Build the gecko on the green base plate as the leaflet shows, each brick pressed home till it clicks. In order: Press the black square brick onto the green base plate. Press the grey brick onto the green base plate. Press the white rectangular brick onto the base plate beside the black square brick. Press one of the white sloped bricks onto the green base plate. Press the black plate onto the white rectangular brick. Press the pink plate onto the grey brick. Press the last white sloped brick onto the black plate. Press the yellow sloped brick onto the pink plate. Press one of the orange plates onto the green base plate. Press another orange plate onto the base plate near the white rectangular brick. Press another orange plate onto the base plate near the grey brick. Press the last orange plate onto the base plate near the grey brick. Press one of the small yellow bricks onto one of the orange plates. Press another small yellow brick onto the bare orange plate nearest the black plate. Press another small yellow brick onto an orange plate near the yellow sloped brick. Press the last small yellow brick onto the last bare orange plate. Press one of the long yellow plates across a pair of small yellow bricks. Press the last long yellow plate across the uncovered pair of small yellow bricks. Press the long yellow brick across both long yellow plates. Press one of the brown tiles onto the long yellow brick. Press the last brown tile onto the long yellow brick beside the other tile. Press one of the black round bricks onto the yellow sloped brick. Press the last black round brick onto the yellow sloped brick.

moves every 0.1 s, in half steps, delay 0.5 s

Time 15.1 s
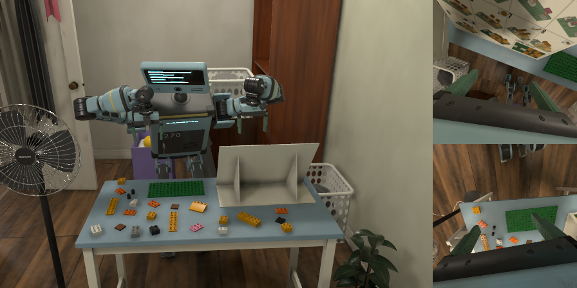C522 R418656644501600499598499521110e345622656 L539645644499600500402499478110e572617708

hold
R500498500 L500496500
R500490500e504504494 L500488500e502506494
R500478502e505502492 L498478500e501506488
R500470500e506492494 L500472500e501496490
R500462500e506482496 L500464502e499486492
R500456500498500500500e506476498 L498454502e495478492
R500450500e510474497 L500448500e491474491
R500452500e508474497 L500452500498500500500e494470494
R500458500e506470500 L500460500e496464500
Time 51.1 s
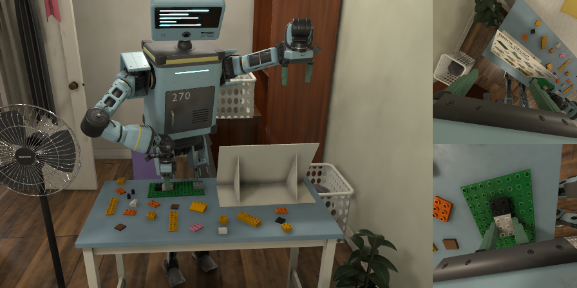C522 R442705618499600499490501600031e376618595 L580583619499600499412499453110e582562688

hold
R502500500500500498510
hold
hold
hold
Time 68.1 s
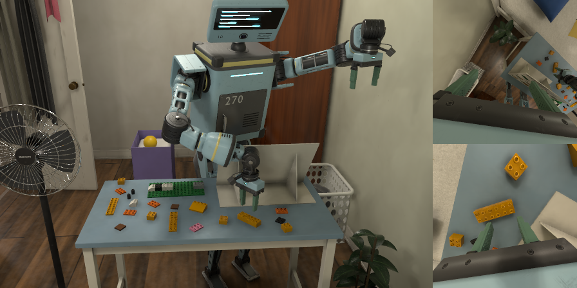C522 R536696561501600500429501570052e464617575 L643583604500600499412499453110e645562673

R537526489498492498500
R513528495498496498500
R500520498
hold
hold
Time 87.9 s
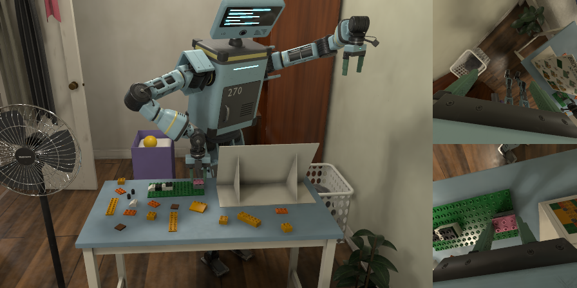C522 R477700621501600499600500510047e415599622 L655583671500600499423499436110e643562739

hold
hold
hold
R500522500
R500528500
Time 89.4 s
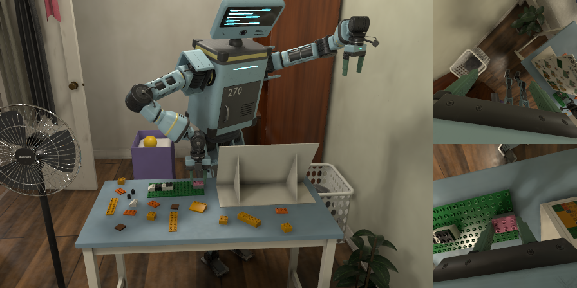C522 R478702622501600499600500510047e416599621 L655583671500600499423499436110e643562739

hold
hold
hold
hold
R495472498500494500500
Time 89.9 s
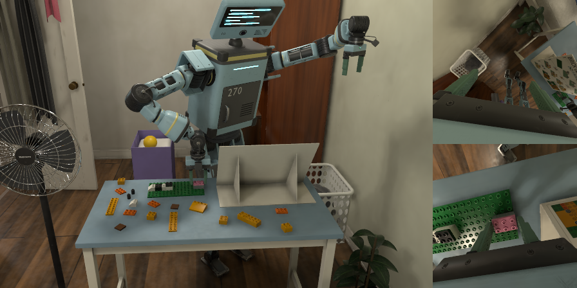C522 R478702622501600499600499510056e416599621 L655583671500600499423499436110e643562739

R484446491500486500496
R452450475500468500500
R417468459502448501500
R400484450502440501500
R397494446500440500500
R397500446500440500500
R397500446499440502500e484464526
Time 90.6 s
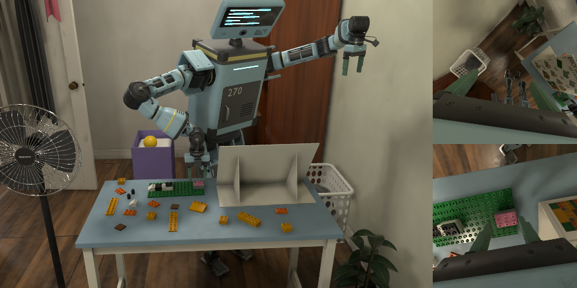C522 R476696621501600499599499515056e413596624 L655583671500600499423499436110e643562739

R401500448499442502500e494468515
R402500449500444500500e494476513
R404500449500444500500e496486509
R406502450498444499500e494498508
R405504452497444501500e497508503
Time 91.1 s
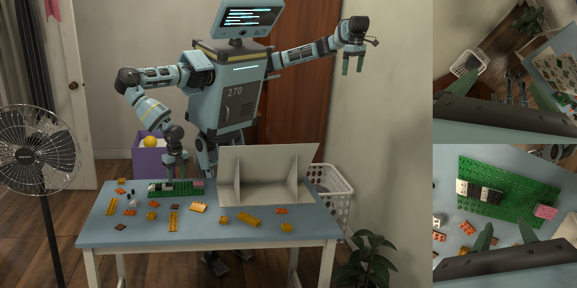C522 R448691606501600500575500566052e401582638 L655583671500600499423499436110e643562739

R416514457499448502500e504514491
R432528466501454503500
R461534479500470500500
R484532493500486500500
R496522498499494502500
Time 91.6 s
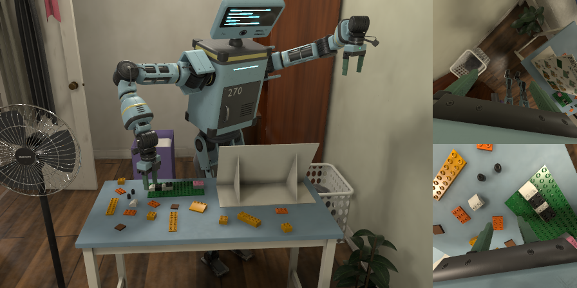C522 R422691593501600499533501594052e400579640 L655582671500600499423499436110e643561739

R500508500
hold
hold
R497502497500500500494
R495506491501502498500
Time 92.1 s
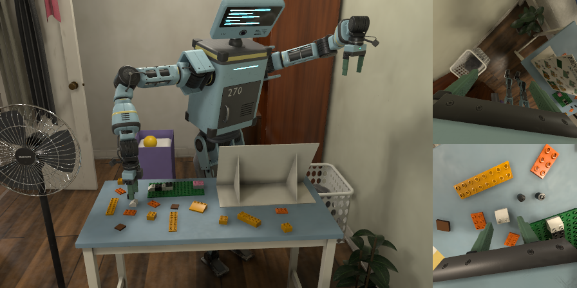C522 R410698586500600500505500600052e402584636 L655583671500600499423499436110e643562739

R495514491
R497520497
R500524500
R500524500
R500522500
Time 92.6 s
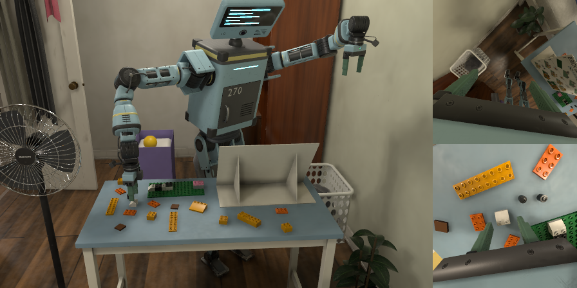C522 R409699586500600499504501600046e403585635 L655583671500600499423499436110e643562739

R500516500
R500510500
hold
R500502500
R500500500500500500460
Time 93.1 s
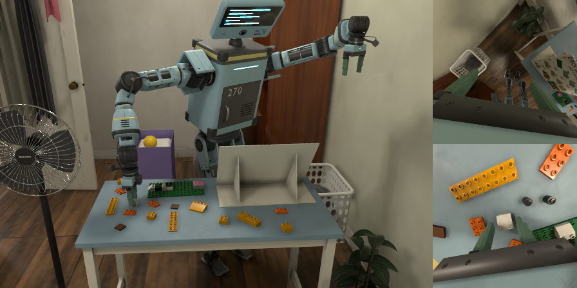C522 R409704585501600499505501600046e404588632 L655583671500600499423499436110e643562739

R500500500500500500460
R500500500500500500461
hold
hold
hold
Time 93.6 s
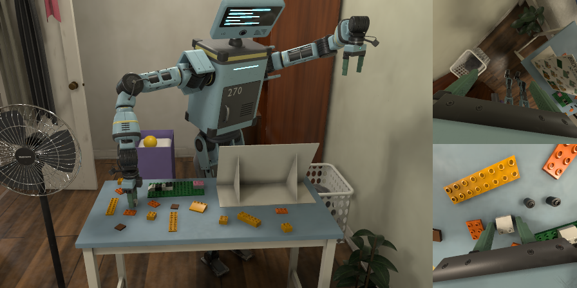C522 R409707585500600499505501600046e405589631 L655583671500600499423499436110e643562739

R500474500
R505448504500498500500
R526440526500496500500
R551448548500494500500
R565462561500492500500
R571472566500490500500e485472529
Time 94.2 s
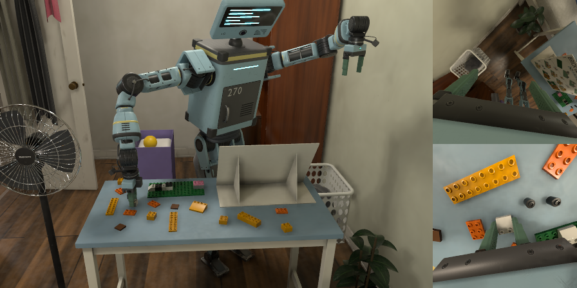C522 R409705585500600499505501600031e405588632 L655583671500600499423499436110e643562739

R575480568501490498500
R572482569501492498500
R570488570502492501500
R570492565500492500500
R559506554501494498500
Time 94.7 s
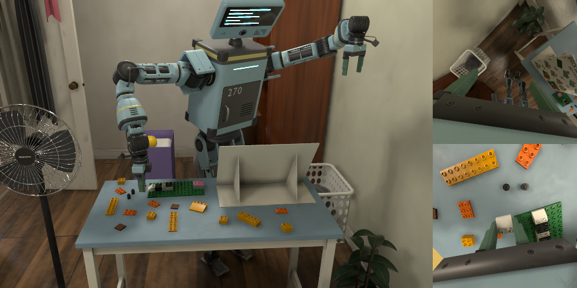C522 R422692598500600499499501600031e399577641 L655583671500600499423499436110e643562739

R545520542501494498500
R525528522
R508526508
R499516502
hold
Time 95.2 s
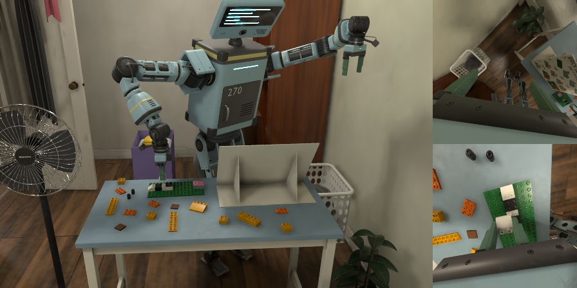C522 R440690615500600499491501600031e399575642 L655583671500600499423499436110e643562739

hold
hold
R500502500
R498506499
R498510499
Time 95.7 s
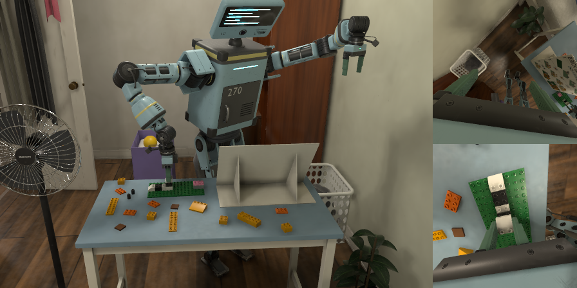C522 R444695618501600499490501599031e400579639 L655583671500600499423499436110e643562739

R500510500
R500510500
R500508500
R500506500
R500506500
R500510500
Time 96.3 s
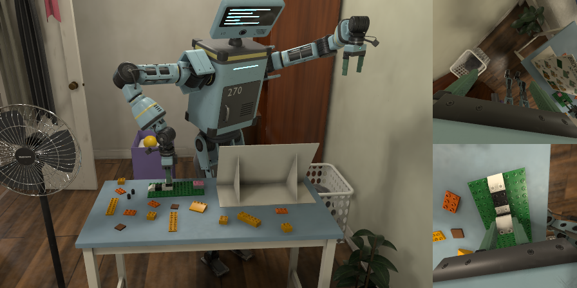C522 R444697618501600499490501599031e401580638 L655583671500600499423499436110e643562739

R500512500
R500512500
hold
hold
R500512500
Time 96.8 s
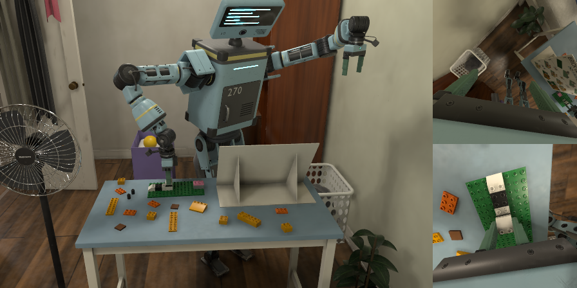C522 R444698618501600499490501599031e401581637 L655583671500600499423499436110e643561739

R500516500
hold
hold
R500508500
R500502500
hold
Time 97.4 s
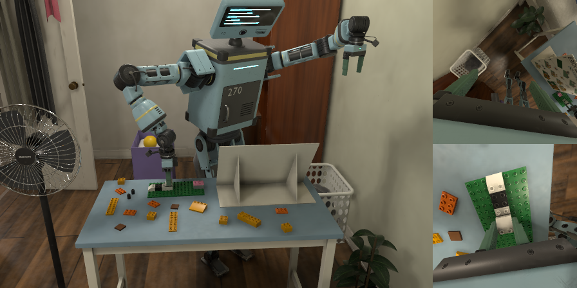C522 R444699618501600499490501599031e402581637 L655583671500600499423499436110e643562739

hold
hold
hold
R500502500502500501510
hold
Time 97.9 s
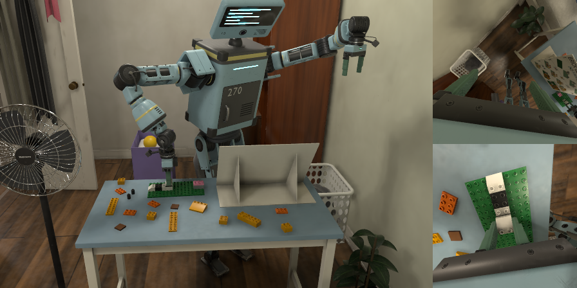C522 R444699618501600499490501599031e402581637 L655583671500600499423499436110e643562739

hold
hold
hold
hold
R500470500e489486521
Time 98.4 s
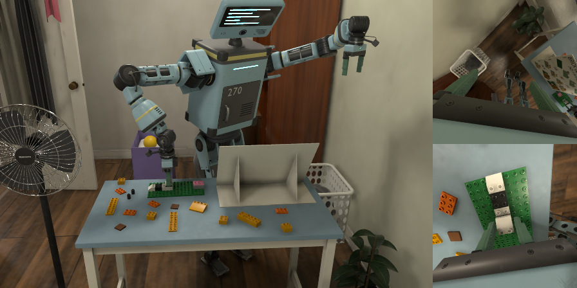C522 R444699618500600500490501599041e402582636 L655583671500600499423499436110e643562739

R503444497500506500540
R514444484499532502540
R527462468498556504540
R536480457501566503527
R541494450503568503500
R543500451503568503500
R545502452503568503500
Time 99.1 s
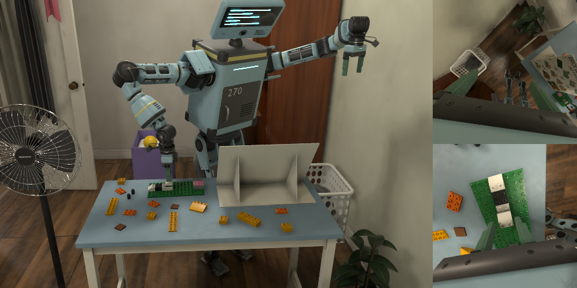C522 R444691617500600499495501600050e400579640 L655583671500600499423499436110e643562739

R543504451503568503500
R543506451503568503500
R543506451503568503500
R543506451503568503500
R545506452504568502500
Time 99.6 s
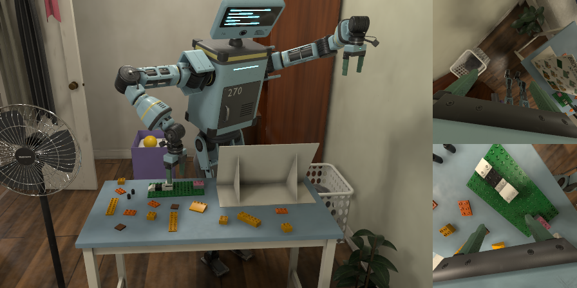C522 R454688605498600502554500584084e403583635 L655583671500600499423499436110e643562739

R545508452504568502500
R545510452504568502500
R544514454504568500500e541522470
R540522459503566499500
R534530462503562499500
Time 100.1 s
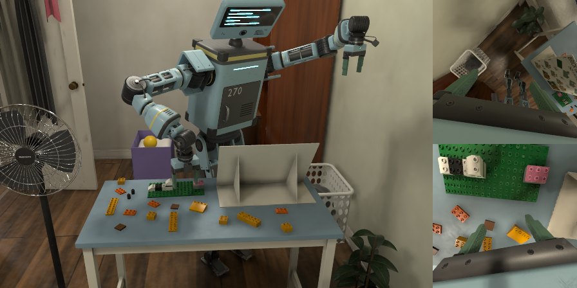C522 R467689591498600508596499529084e413594623 L655583671500600499423499436110e643562739

R520538480503542499500
R508530492500520500500
R501518498
hold
hold
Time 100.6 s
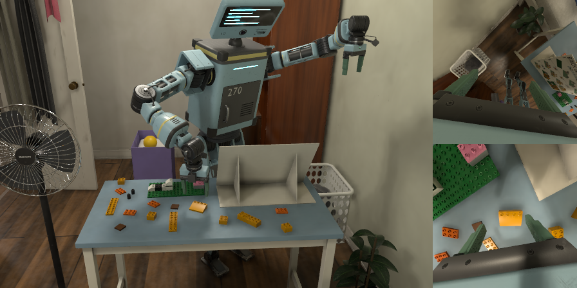C522 R479694579505599511595499468084e424601616 L655583671500600499423499436110e643562739

hold
R500512500
R499524497
R499530497
R501528498
R500522500
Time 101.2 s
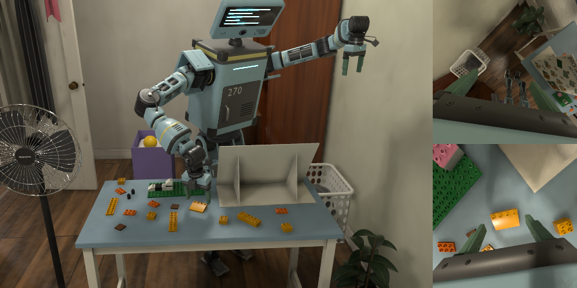C522 R480698578506599511591499459084e426604615 L655583671500600499423499436110e643562739

R500514500
R500510500
R500506500
hold
hold
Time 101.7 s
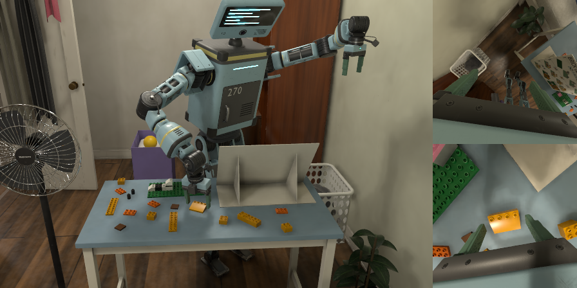C522 R479705578506599511591499460084e429607614 L655583671500600499423499436110e643562739

R500500500500500500460
R500500500500500500460
R500500500500500500460
R500500500500500500460
R500500500500500500490
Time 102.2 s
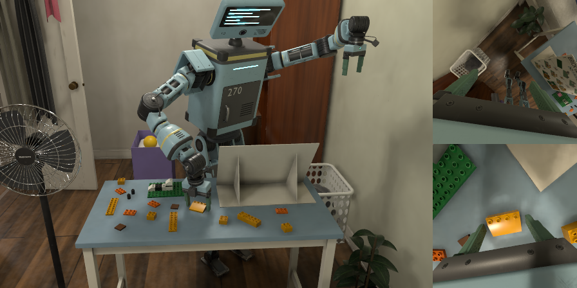C522 R480707578506599511591499460084e429608614 L655583671500600499423499436110e643562739

R500500500500500500490
R500500500500500500490
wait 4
R498476504500488500500
R495454507500472500500
R491444516500454500500
R486448527500442500500
R483452534500436500500
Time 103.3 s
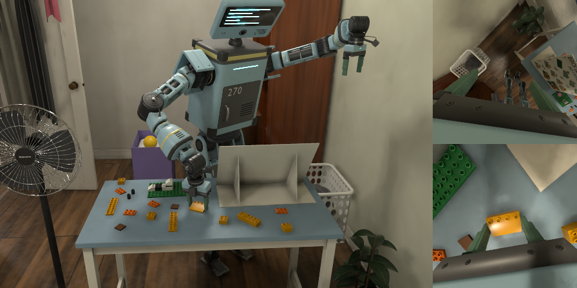C522 R480707578506599511591499460063e429608614 L655583671500600499423499436110e643562739

R483458538502436501500
R488464547502434501500
R492472553502434501500
R495480557500436500500
R498488558500436500500
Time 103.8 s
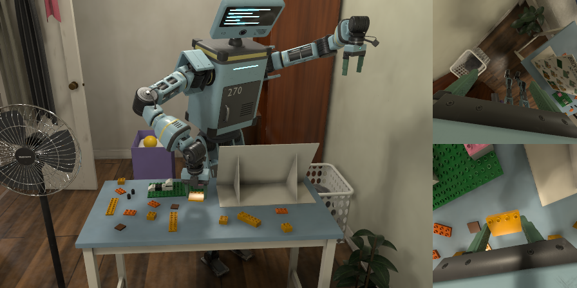C522 R477695582501599511600499496063e424602616 L655583671500600499423499436110e643562739

R503492558500436500500
R503496558502436501500
R505500559502436501500
R507502560500434500500
R507506560500434500500
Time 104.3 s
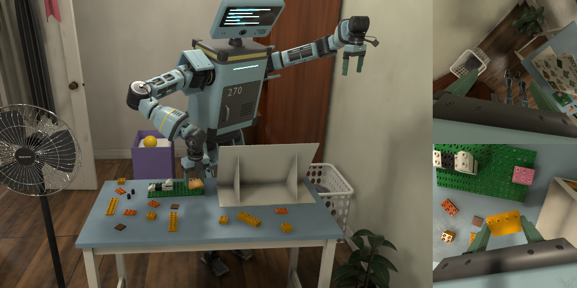C522 R475687597493599509581500559063e416596621 L655583671500600499423499436110e643562739

R506512557500436500500
R507522549500438500500
R505532539500442500500e516514489
R504534521500462500500
R502528505500484500500
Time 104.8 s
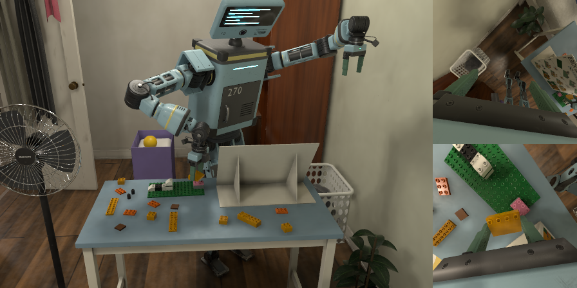C522 R476686612489599504537501593063e415596622 L655583671500600499423499436110e643562739

R499518502502496501500
hold
hold
hold
R502502501
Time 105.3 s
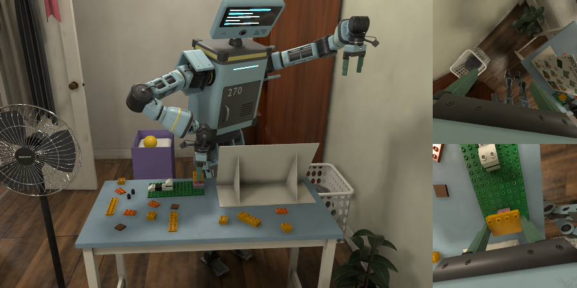C522 R477694621488599498490501600063e418600620 L655583671500600499423499436110e643562739

R502506501
R502510501498498499500
R500510500
R500508500500500500500
R500508500
R500508500
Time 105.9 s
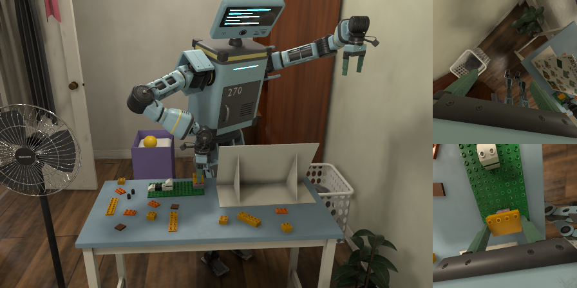C522 R477696622488599498490500600063e418601620 L655583671500600499423499436110e643562739

R498508499
R500510500
R500514500
R500514500
hold
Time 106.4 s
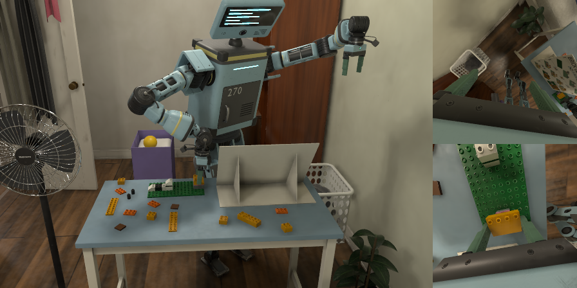C522 R477698622488599498490501599063e419602619 L655583671500600499423499436110e643562739

R499510502
hold
hold
R500516500
R500520500
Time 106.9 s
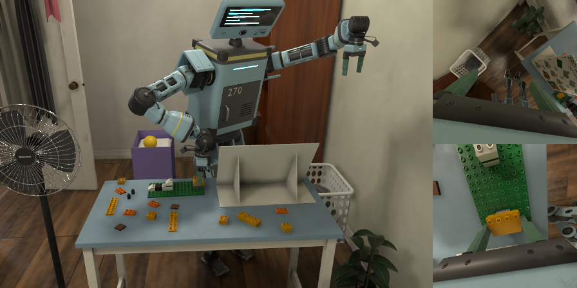C522 R477699622488599498490501599063e420602619 L655583671500600499423499436110e643562739

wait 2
R497510501
R497502501
R499500502
hold
R500500500
hold
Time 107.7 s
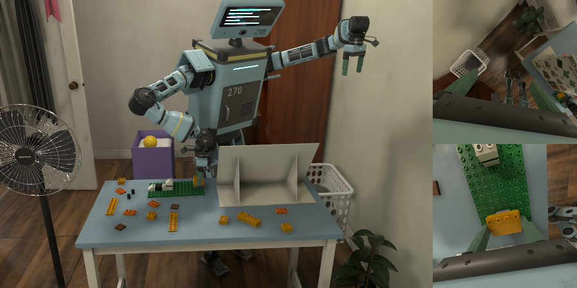C522 R478699622488599497490501599063e420602619 L655583671499600499423499436110e643562739

R500500500500500500510
R500500500500500500509
hold
hold
hold
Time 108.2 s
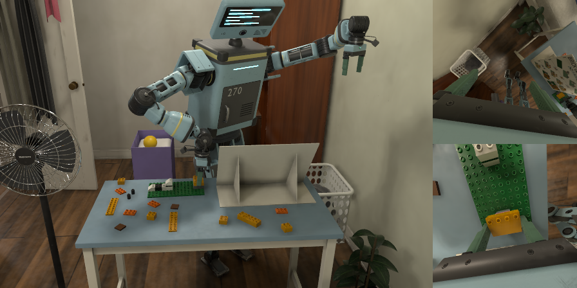C522 R477699622488599497489501599063e420602619 L655583671500600499423499436110e643562739

hold
R500472500
R495446496501502498480
R474444480501512498500
R449460462502524496500
R429482447501532494500
R421500441501532494500
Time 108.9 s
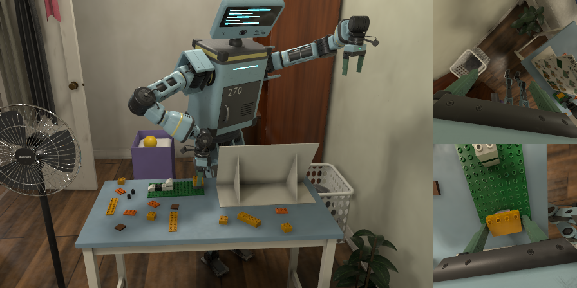C522 R477699622488599498489501599072e419601619 L655583671500600499423499436110e643562739

R420510439498532495500
R423512438498532495500
R422514439499532493500
R420514439498530495500
R420516439498530495500e489498515
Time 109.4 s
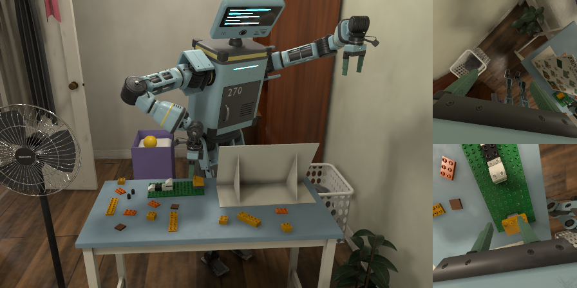C522 R465688613491600500508501600052e407589629 L655583671500600499423499436110e643562739

R425522441498530495500
R440530452496528494500
R456536466497522497500
R475536482498512499500
R492530494
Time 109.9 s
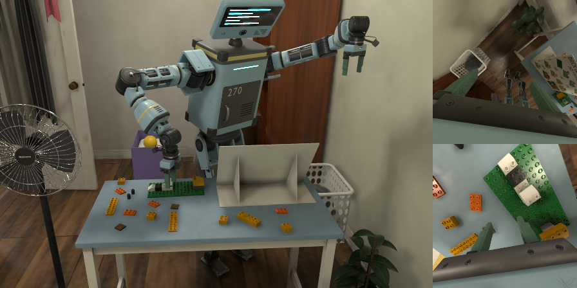C522 R444691596497600501536501593052e403585635 L655583671500600499423499436110e643562739

R500516500
R500506500500502500500
R500500500
hold
R500500500
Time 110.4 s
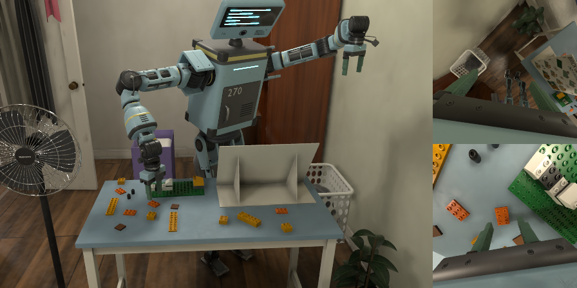C522 R432699586501600499553500585052e404588632 L655583671500600499423499436110e643562739

R498502499500506500500
R495504498500512500500
R495510498500510500500
R496516498
R500520500500502500500
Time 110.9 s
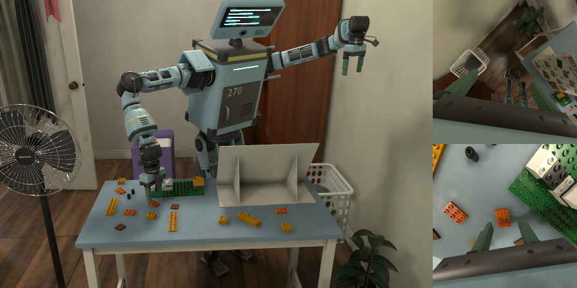C522 R432701586501600499554500584052e405589631 L655583671500600499423499436110e643562739

R500522500
R500518500
R500512500
R500508500
hold
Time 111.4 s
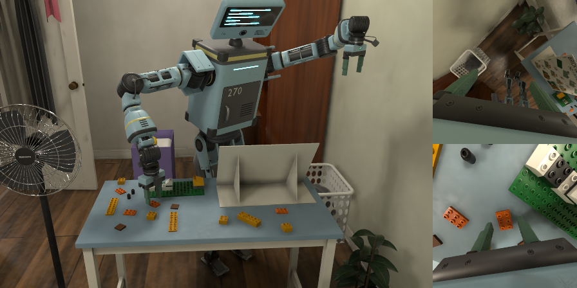C522 R431704586501600499560500580052e406590630 L655583671500600499423499436110e643562739

hold
R498500499500500500460
R498500499500500500460
R500500500500500500460
R502500501500500500468
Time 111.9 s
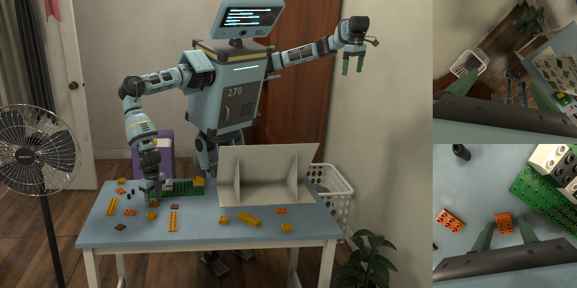C522 R431708586501600499560500580052e408592628 L655583671500600499423499436110e643562739

hold
R500500500
hold
hold
R501474503500494500500
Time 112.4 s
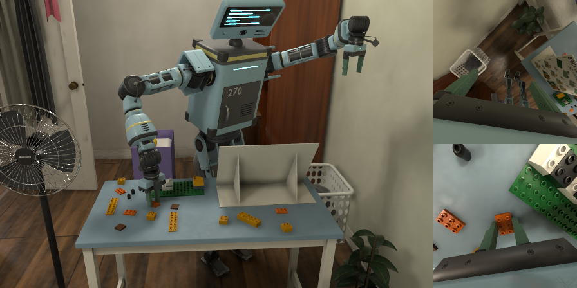C522 R431708586501600499560500580031e408592628 L655583671500600499423499436110e643562739

R506446511500486500500
R516432533500478500500
R527436558500470500500
R534448572500464500500
R539458580500464500500
R541466586500464500500e483476534
R542472588502464501500e485482530
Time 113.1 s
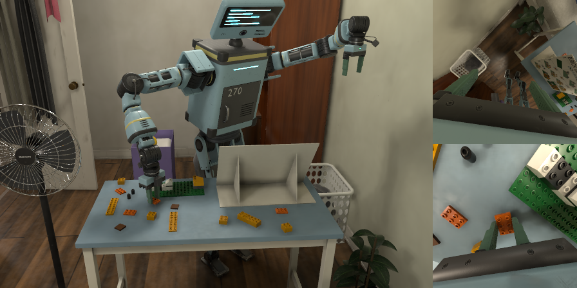C522 R431702587501600499556501583031e405589631 L655583671500600499423499436110e643562739

R542478588503464499500e491484520
R542486588501464498500e494488513
R540506583500466500500
R535528574500468500500
R521550546502476501500
